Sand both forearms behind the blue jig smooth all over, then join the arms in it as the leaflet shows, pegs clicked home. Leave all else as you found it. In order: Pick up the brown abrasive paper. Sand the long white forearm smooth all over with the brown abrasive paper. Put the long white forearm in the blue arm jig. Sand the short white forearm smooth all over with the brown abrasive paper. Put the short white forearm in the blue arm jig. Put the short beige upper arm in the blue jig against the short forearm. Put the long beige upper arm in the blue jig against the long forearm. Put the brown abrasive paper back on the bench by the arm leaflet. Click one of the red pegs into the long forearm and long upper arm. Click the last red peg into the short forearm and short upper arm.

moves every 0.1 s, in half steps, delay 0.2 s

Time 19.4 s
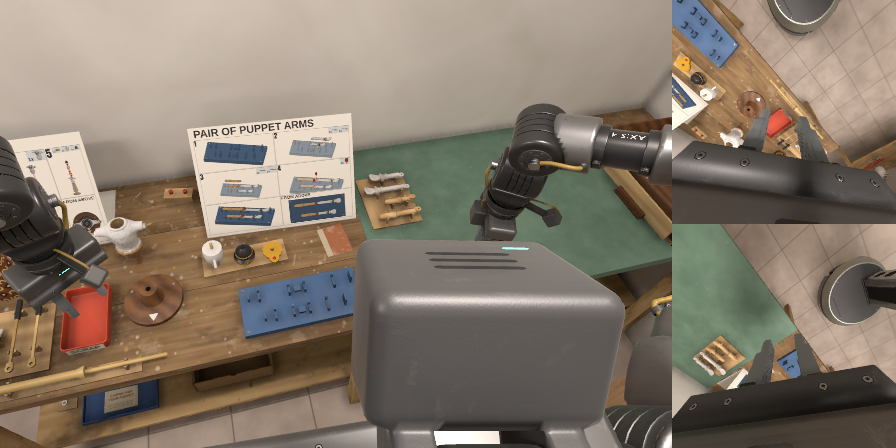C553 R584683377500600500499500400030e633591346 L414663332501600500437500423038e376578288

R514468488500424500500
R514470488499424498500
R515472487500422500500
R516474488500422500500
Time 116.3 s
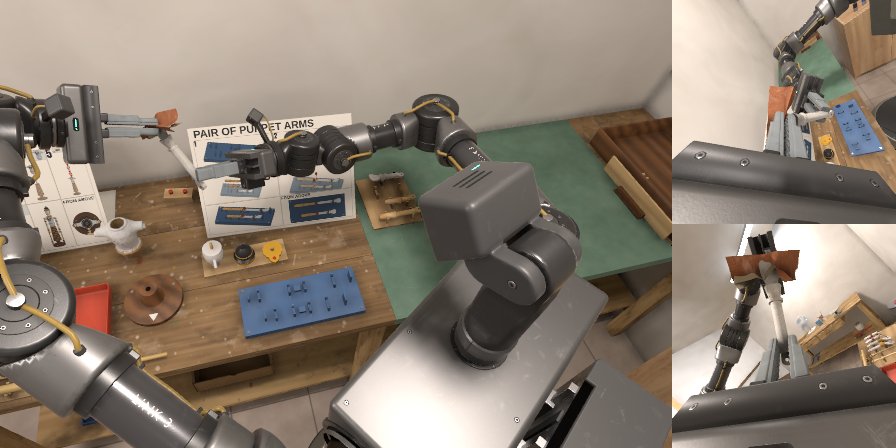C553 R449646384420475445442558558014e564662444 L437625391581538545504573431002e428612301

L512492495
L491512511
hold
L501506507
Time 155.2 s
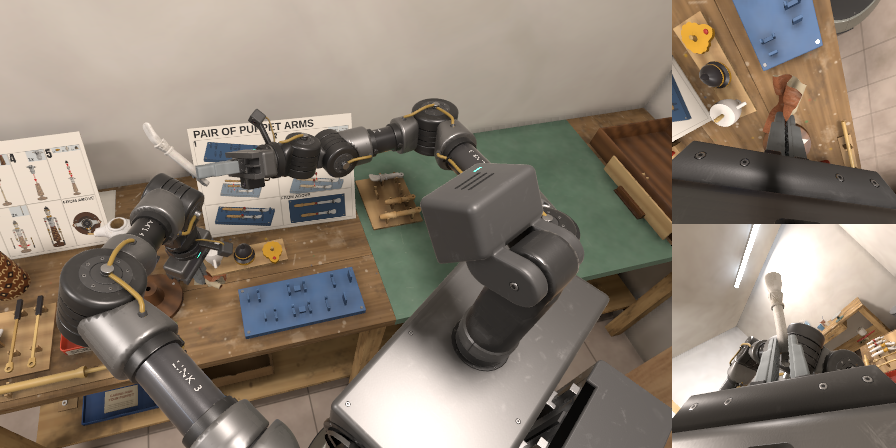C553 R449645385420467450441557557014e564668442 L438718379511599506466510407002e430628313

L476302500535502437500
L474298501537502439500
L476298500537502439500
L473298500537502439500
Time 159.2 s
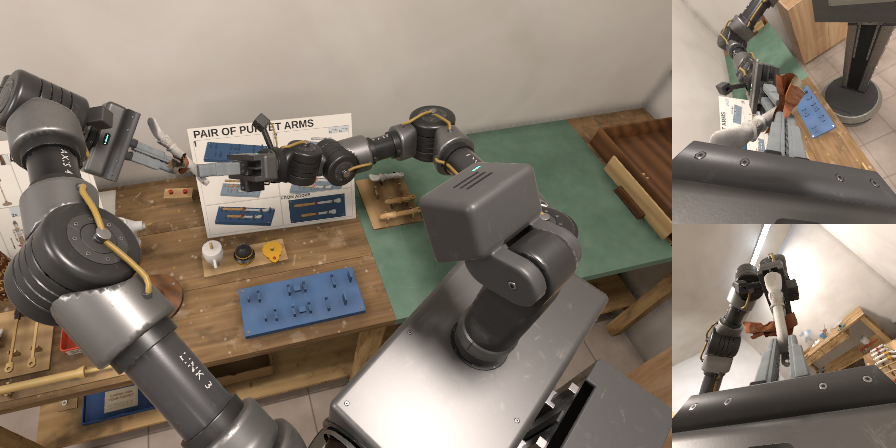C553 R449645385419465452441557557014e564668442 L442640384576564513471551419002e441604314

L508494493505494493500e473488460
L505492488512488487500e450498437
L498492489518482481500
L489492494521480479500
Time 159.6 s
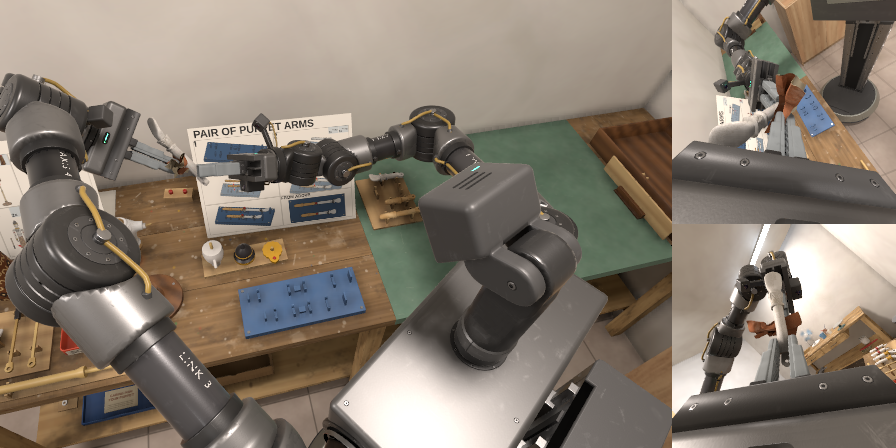C553 R449645386419465452441557557014e564668442 L443641384577561517474554420002e437605309

L489492499520480480500
L492490507518480481500
L497490505514486488500
hold
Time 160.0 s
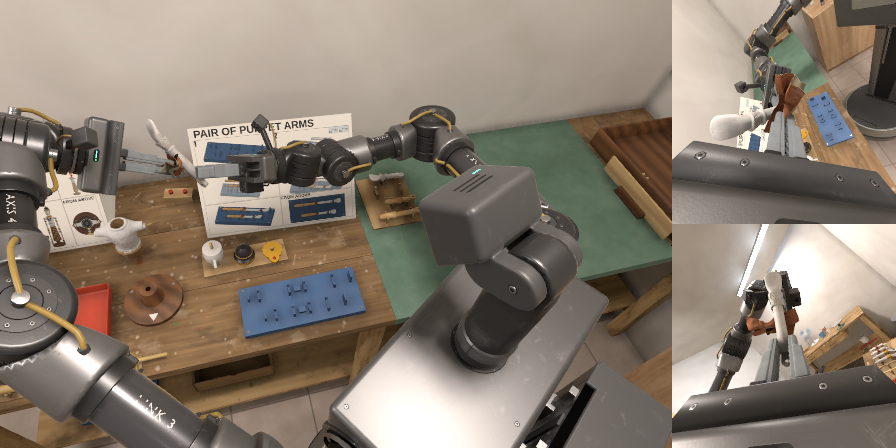C553 R449645385419466452442557558014e564668442 L441639383581547535493567426002e425612296

hold
hold
hold
hold
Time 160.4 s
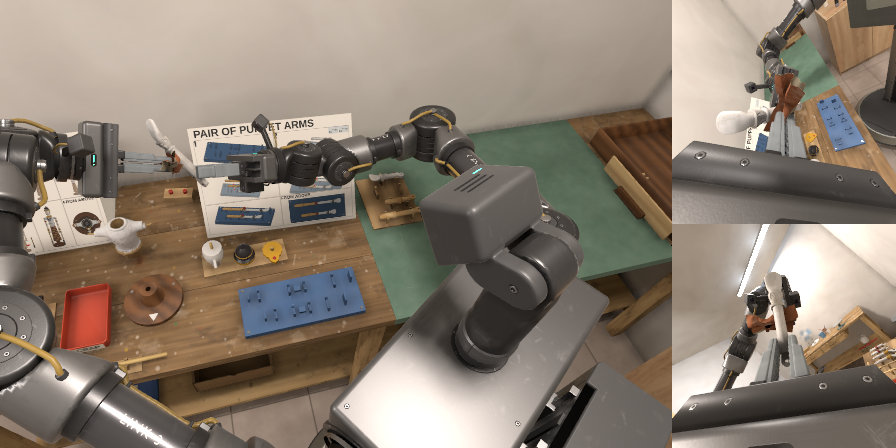C553 R449645385419466452442557558014e564668442 L441639383581544538496569428002e423614294

hold
L492498491498502501500
L484494485495504504500
L468480488491508508500
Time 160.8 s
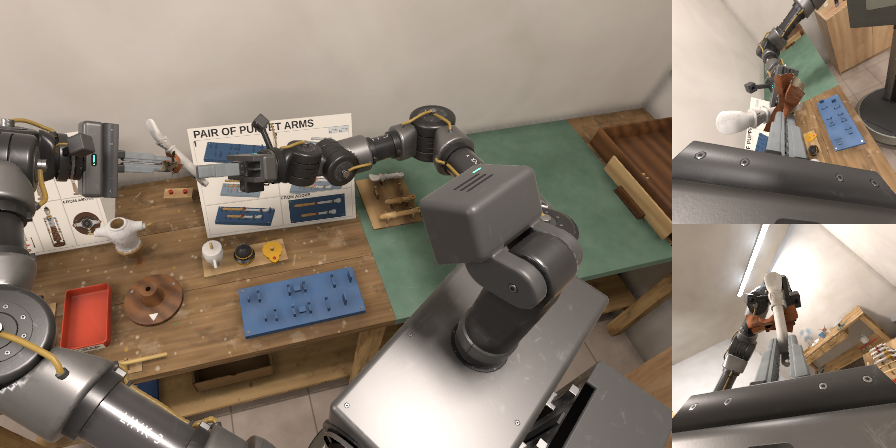C553 R449645385419466452442557558014e564668442 L440639383581544538496569428002e424614294

L460464497486512512500
L463452509485514513500
L475450520486514512500e563512602
L489462523491512511500e549536590
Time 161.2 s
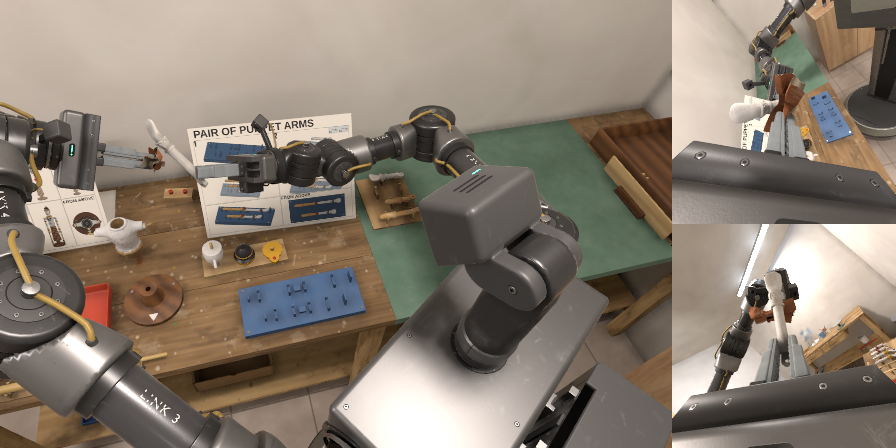C553 R449645385419466452442557558014e564668442 L433633382580552529487563423002e433607305

L503480521494508508500e534540566
L510496515e516522534
L515502511e502504506
L514504507e492488488
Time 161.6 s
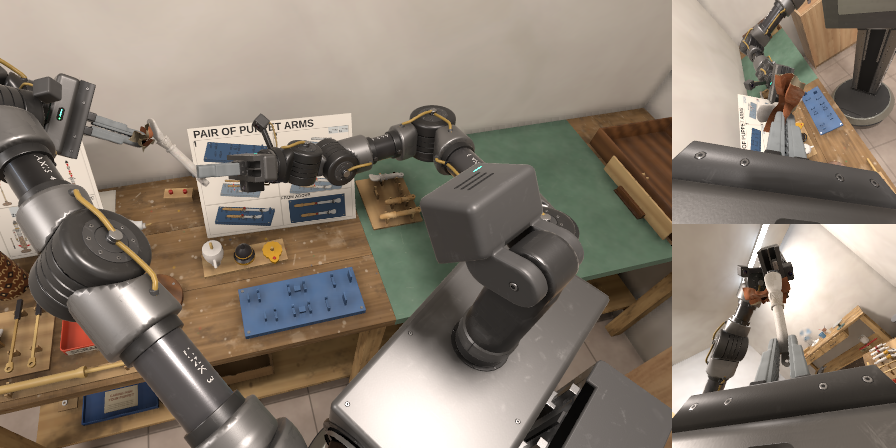C553 R449645385419466452442557558014e564668442 L432628386578558521479558421002e440613318

L511504504e490488482
L504504502e491492487
hold
L503504500
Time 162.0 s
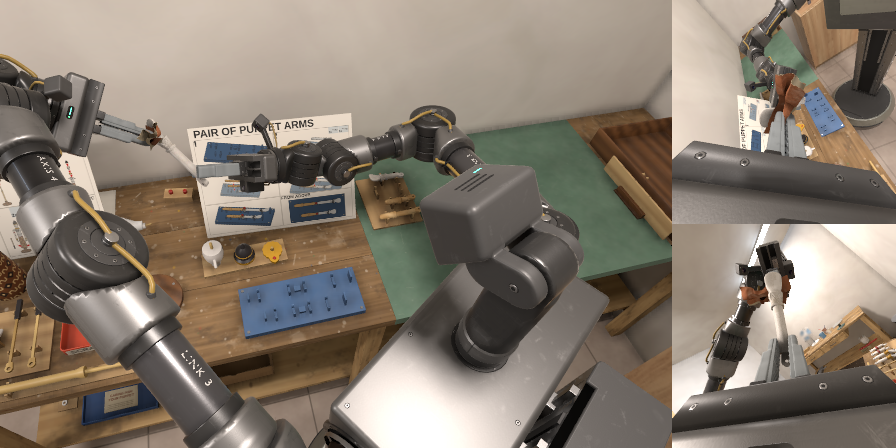C553 R449646385419466452442558557014e564668442 L434628387579558522479558421002e439611316

hold
hold
hold
L500502503
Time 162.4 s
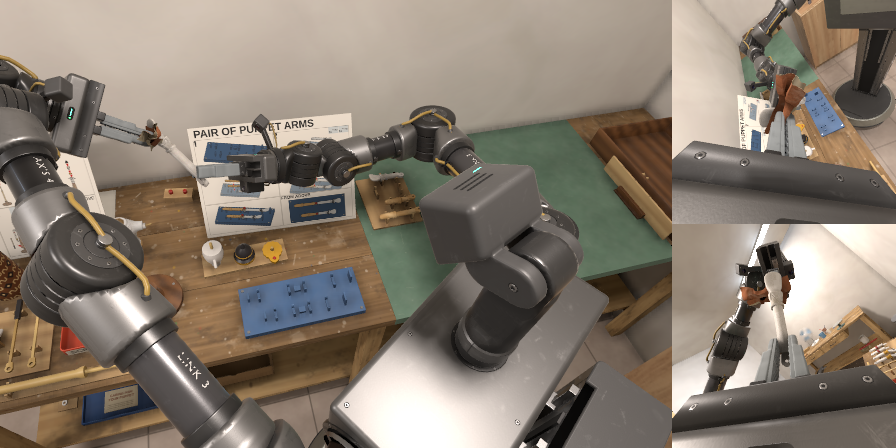C553 R449645385419466452442557558014e564668442 L434628387579558522479558421002e438611315

L495506507
R500500500 L501502502
L515490490
L511490491
L492506507
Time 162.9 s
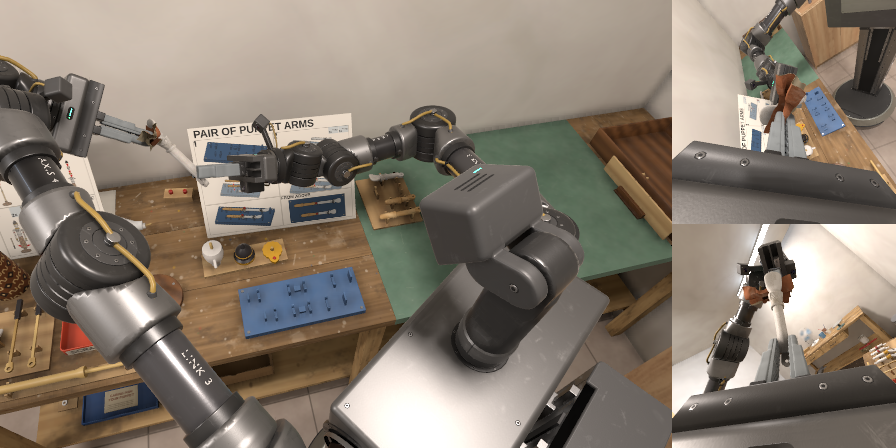C553 R449645386419465452442557557014e564668442 L434629388579558522479558421002e438610315

L491512511
L509498498
L512492492
L496504501
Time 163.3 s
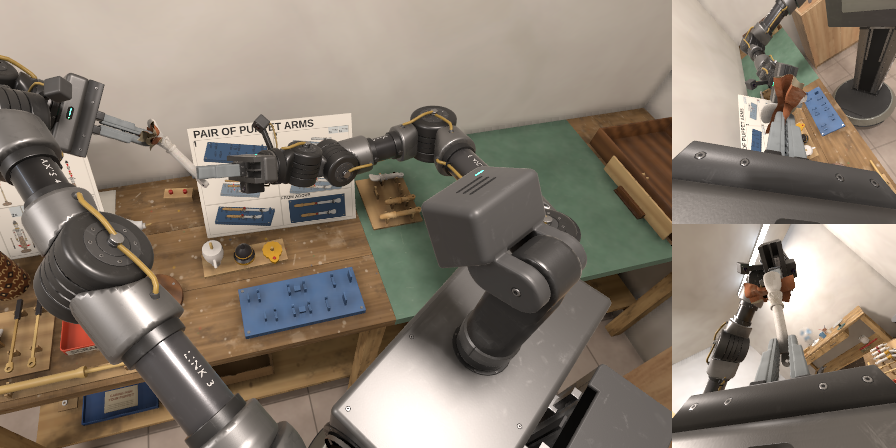C553 R449645385419466452442558557014e564668442 L434629388579558522479558421002e439611316

L491508505
L510496496
L512492495
L497504505
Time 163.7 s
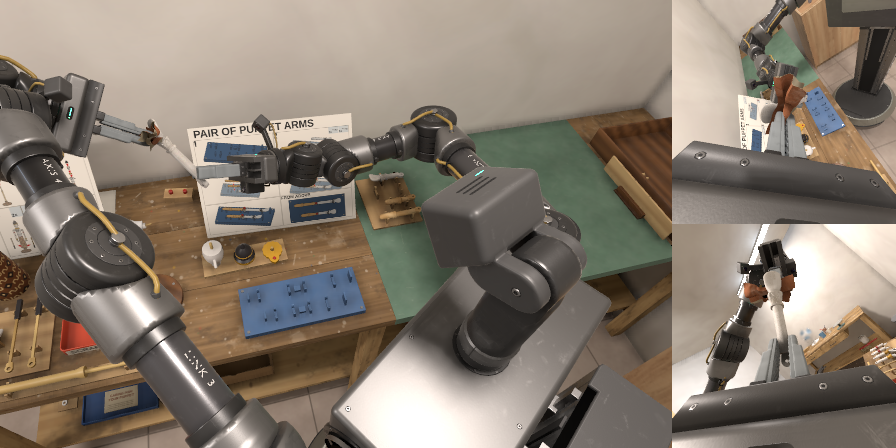C553 R449645385419466452442557558014e564668442 L434629388579558522479558421002e439611316

L492508507
L509494495
L510492494
L495504504
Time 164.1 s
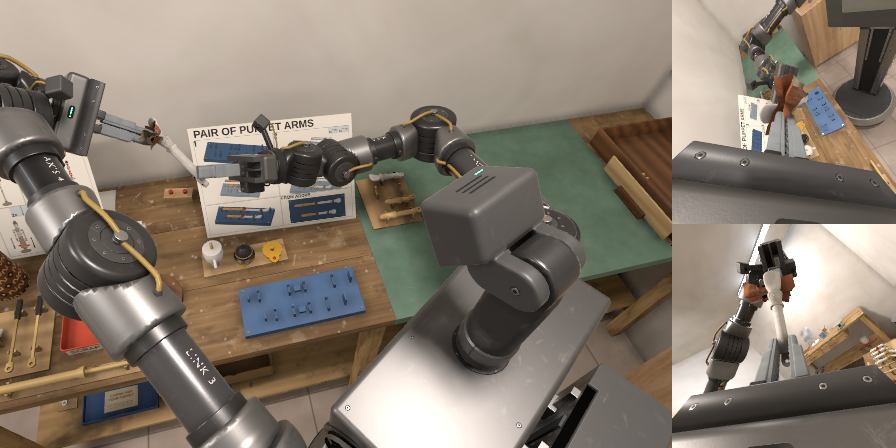C553 R449645385419466452442557558014e564668442 L434629388579558522479558421002e440612317

L492510507
L509494495
L510490494
L494502505
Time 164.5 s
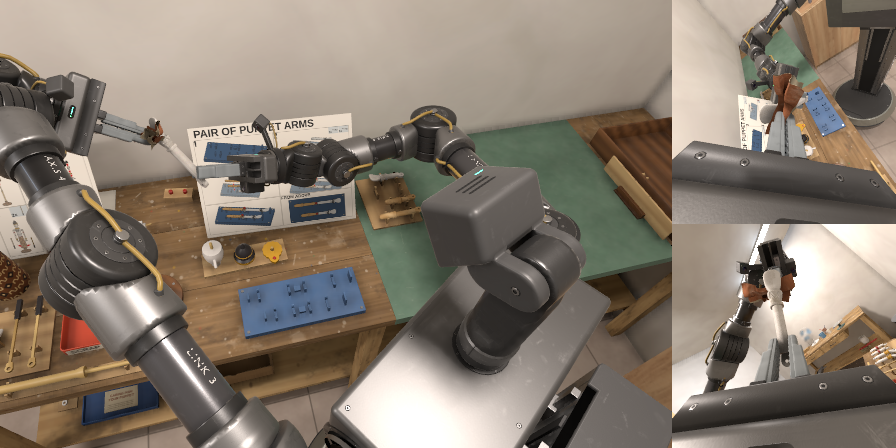C553 R449645385419465453442557558014e564668442 L435629388579558521479558421002e440611317

L490506506
L507496496
L512492495
L495504504
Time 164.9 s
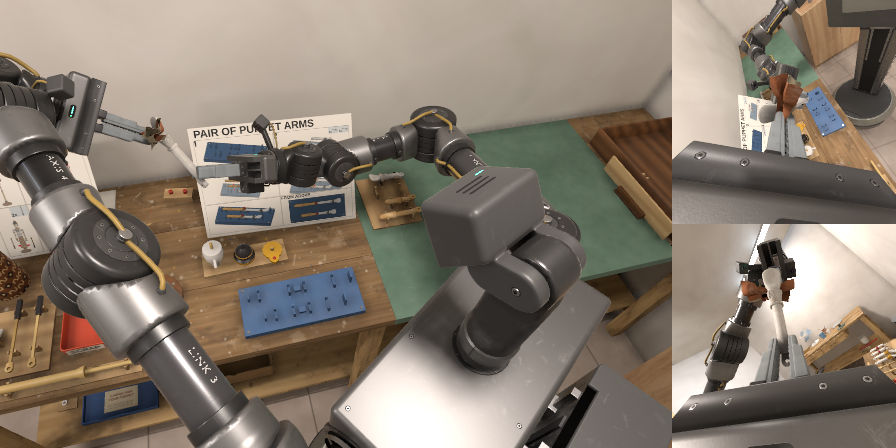C553 R449645385419466453442557558014e564668442 L435628388579558522479558421002e440612318

L485516513
hold
L495508510
hold
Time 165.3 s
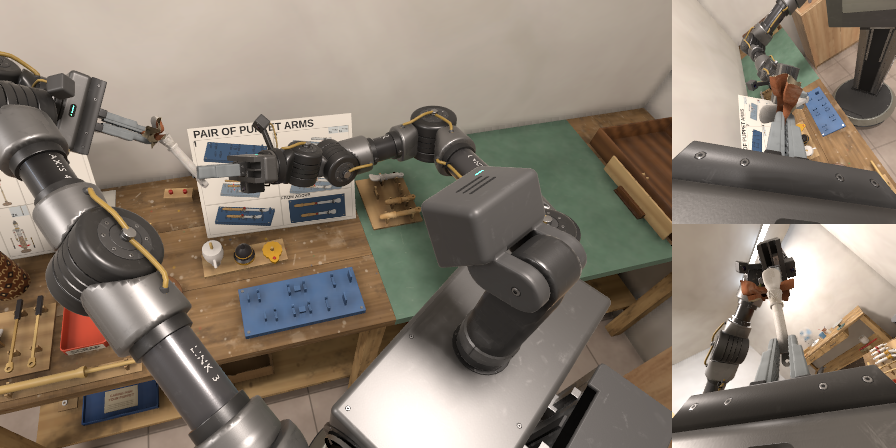C553 R449645385419466453442557558014e564668442 L434629389578558522479558421002e442618323

hold
hold
Le492500491
hold
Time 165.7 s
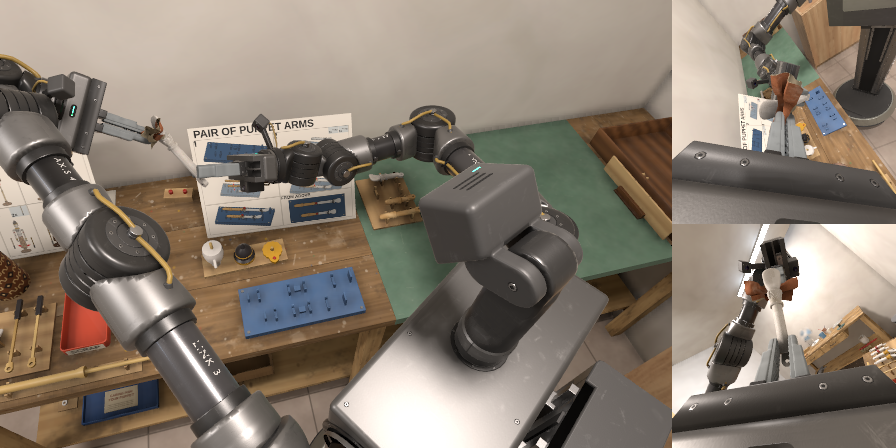C553 R449645385419466452442557558014e564668442 L434630389579558522479558421002e442618324

L497500500500498500500
L495498491503496497500
L495496486506494495500
L494496481508492493500e452472427
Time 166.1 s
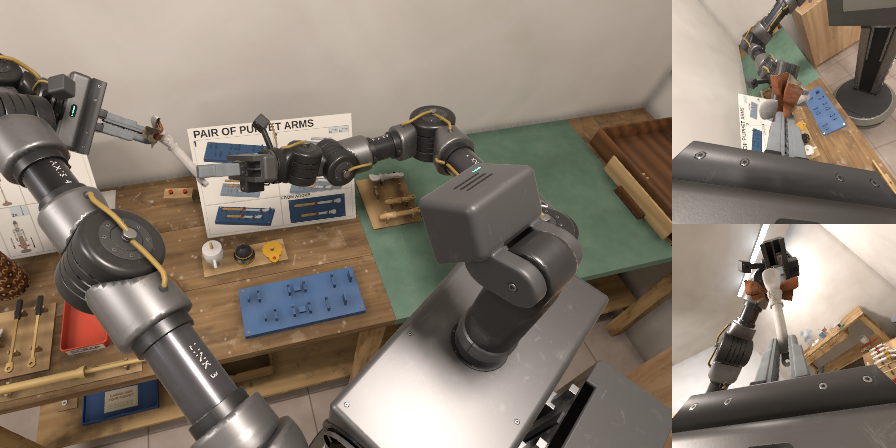C553 R449645386419466452442557557014e564668442 L433630390579558522479558421002e439616319

L494496481509492492500
L493496480508492491500
L493498480509490489500
L492502478512488489500
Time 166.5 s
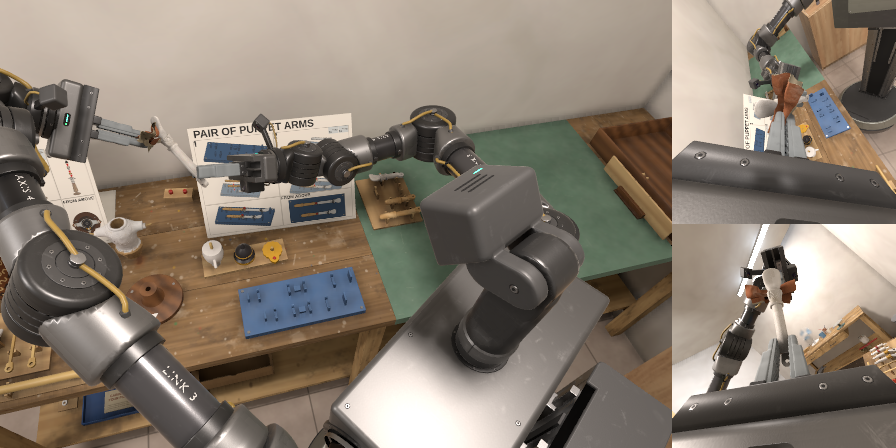C553 R449645385419466452442557558014e564668442 L433629386580553528486563423002e431612306

L493504480511490491500
L495502486509492492500
L498502494
L500500500503498497500
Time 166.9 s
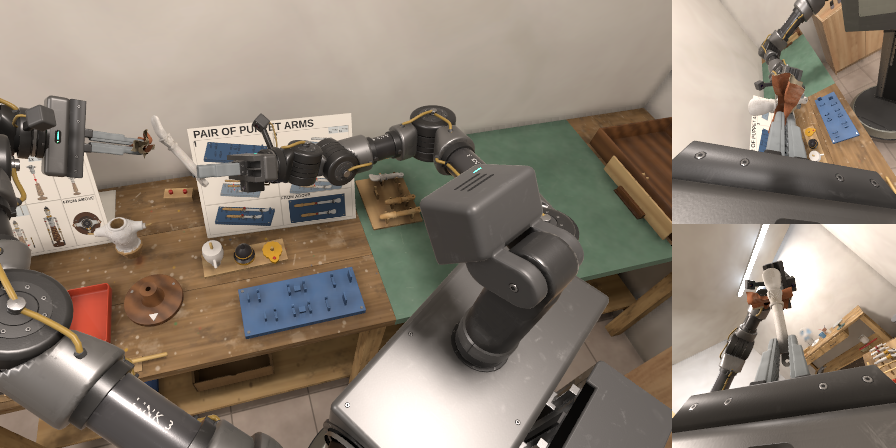C553 R449645385419466452442557558014e564668442 L431630382581545537496568427002e424612294

hold
hold
hold
L514518498495502504500
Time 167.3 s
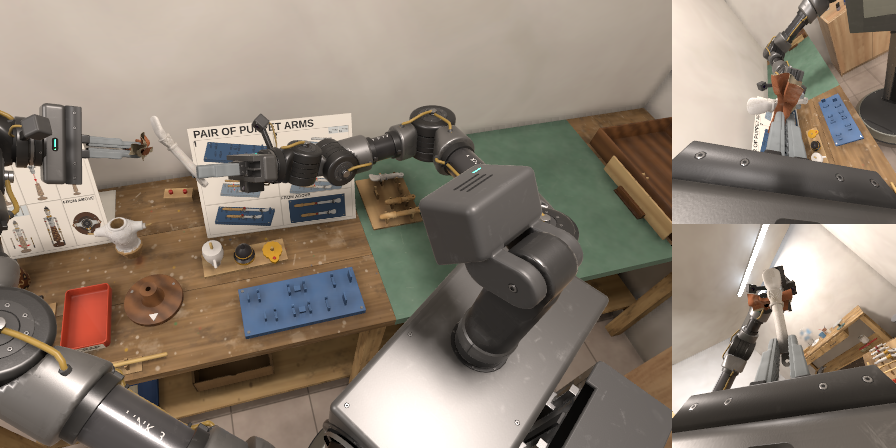C553 R449645385419466452442557557014e564668442 L431630382581543539498570428002e423613293

L530534501491506508500
L542542503
L542538503
L532526506
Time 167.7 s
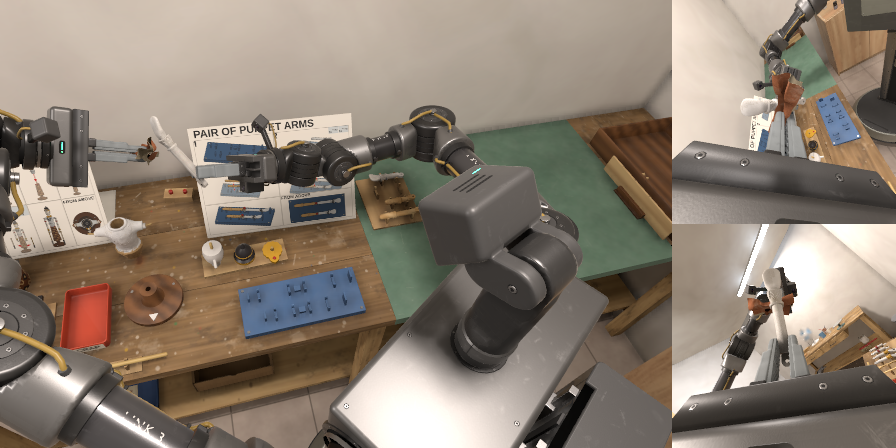C553 R449645385419466452442557558014e564668442 L434634382581547536494567426002e424612293

L519510507
L509502508
hold
hold
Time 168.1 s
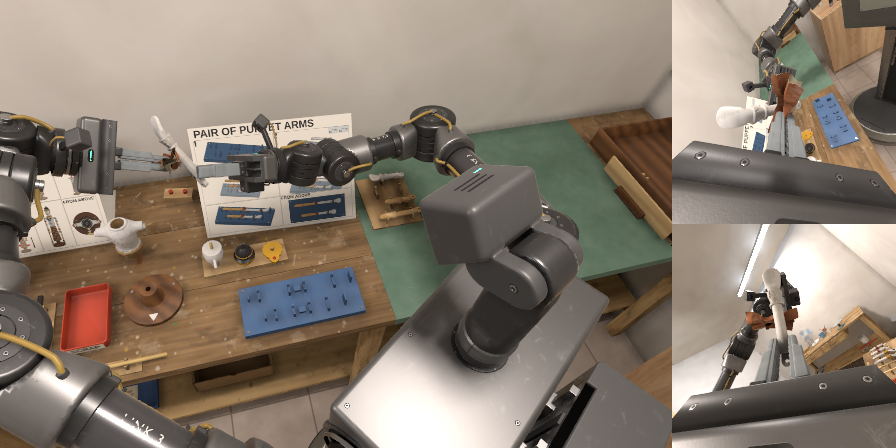C553 R449645385419466452442557558014e564668442 L440638383581547535493567426002e423612292

hold
hold
L503498503509492492500
L507496508518484484500
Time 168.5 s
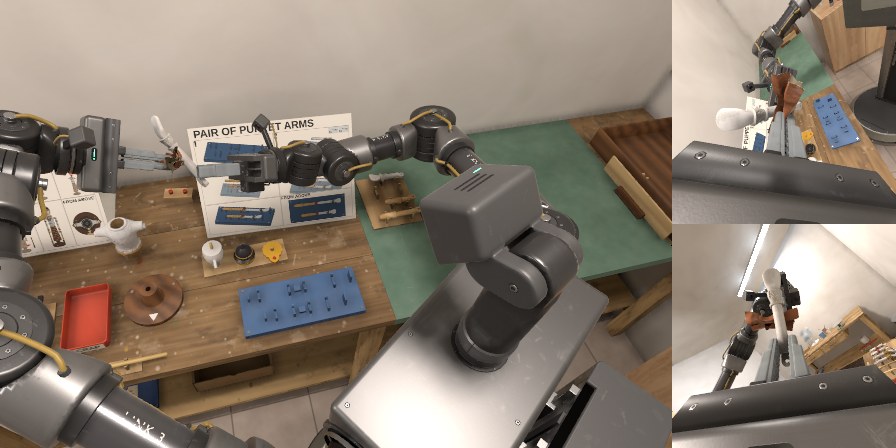C553 R449645385419466452442557558014e564668442 L441638384581547535493567426002e423612292

L507498508518482481500
L504500505515486484500
L503504503508492491500
L507508505
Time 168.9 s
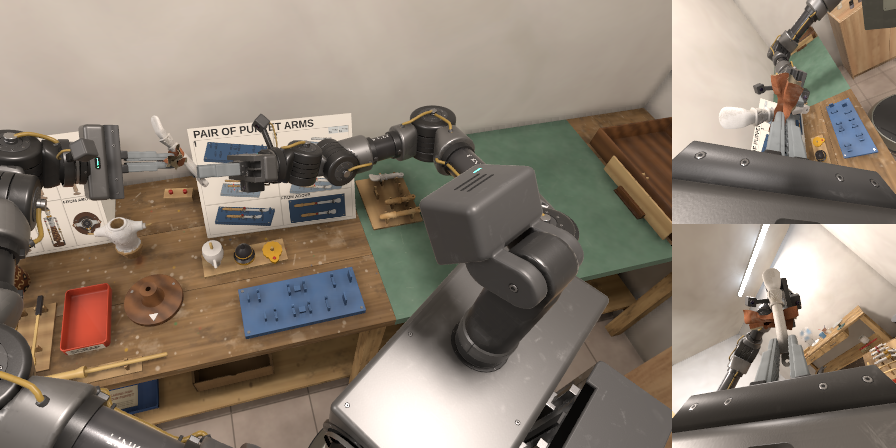C553 R449645385419465452442557558014e564668442 L441638385581535547508574433002e418620284

L510506499498500501500
L513502494497504505500
L509504495494506508500
L503510500492510509500
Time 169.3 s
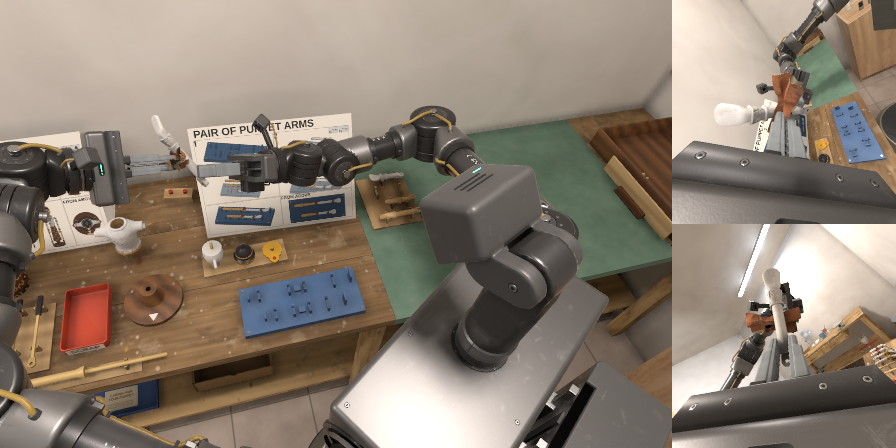C553 R449645386419465452442557557014e564668442 L443639385581534548508574433002e417621283

L506508500489510509500
L510502496488512511500
L509502495488512511500
L506504498491510511500
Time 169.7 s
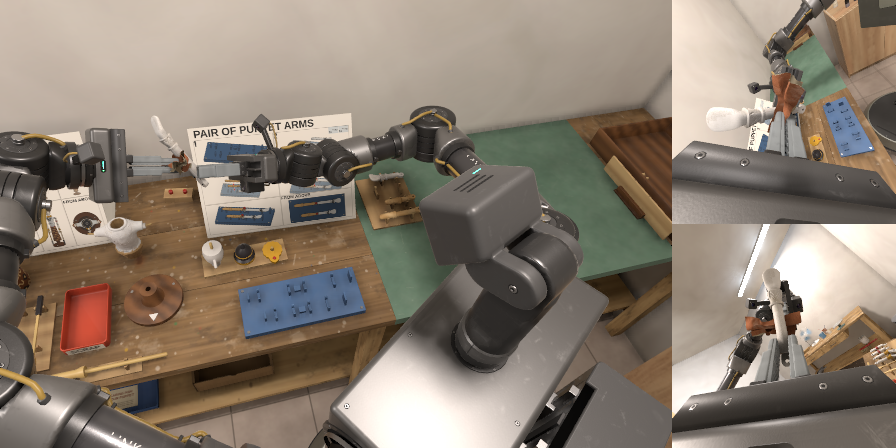C553 R449645386419465452442557557014e564668442 L443640384581542541500570429002e420616287

L500504500
hold
L500502500500502500500
hold
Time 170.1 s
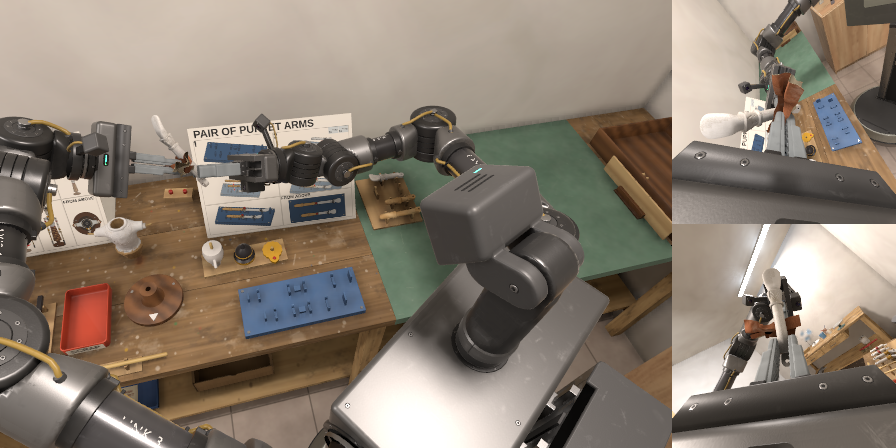C553 R449645385419465452442557557014e564668442 L444641384580547536493567426002e423613291

L503500500
hold
L499502496
L490506482498502501500
R511500488500492503500 L491504468508508501500
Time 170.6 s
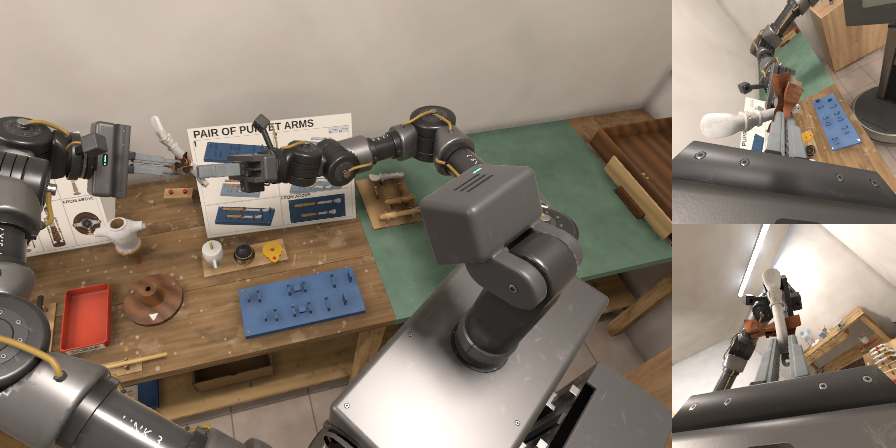C553 R449645385419465452442557557014e564668442 L444641384581547535493567426002e423613291

R536498468500480506500 L504496456529518496500
R563498448499466511500 L530490447549532495500
R582496433498454515500e514514501 L552486441563544496500
R591498425496448517500e506514498 L571484441570552498500
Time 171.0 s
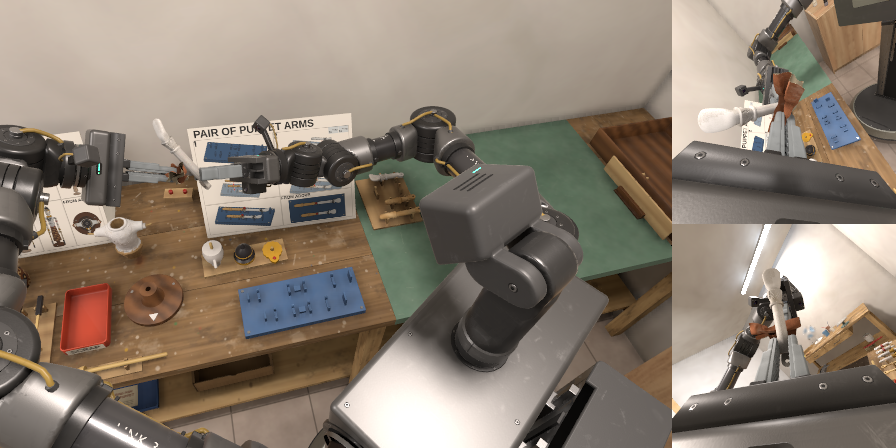C553 R453645382424464446436556552014e566670443 L444641378584543534488575435002e419616283

R596498424496446517500 L579484441569558500500
R591500428498448515500 L582488445563558506500
R581498437498454515500 L577494451550552509500
R560498456499466511500 L570496465536538508500
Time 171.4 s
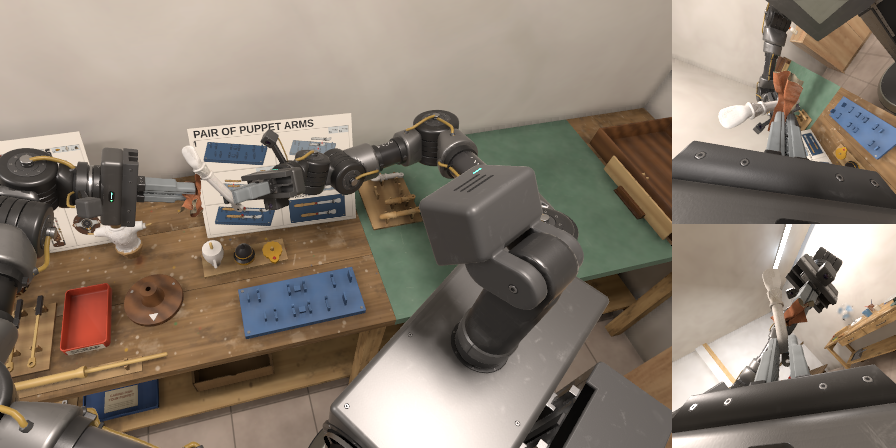C553 R471645368450456426417549526014e567673442 L457638366593530519473594481002e416621279

R531498478 L558496484
L539496495506506500500
L520498498
L506498500
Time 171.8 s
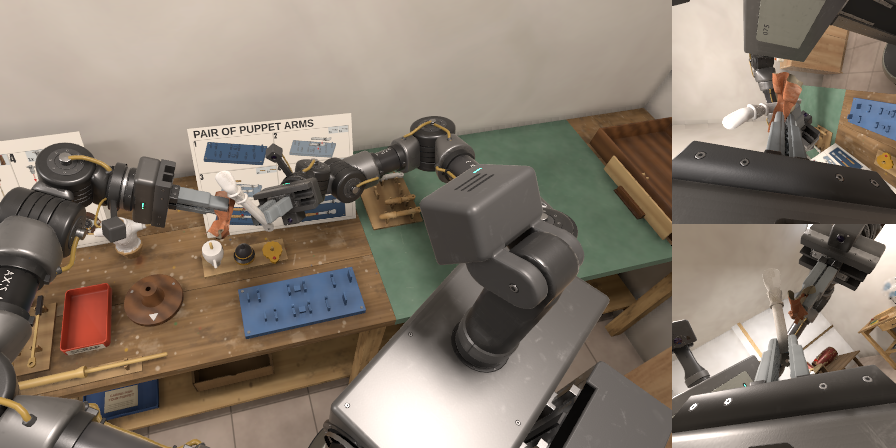C553 R480644360468452418411544510014e566674441 L470637361595532505468594507002e417618280

hold
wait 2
L501500504
L502498511
L504498502
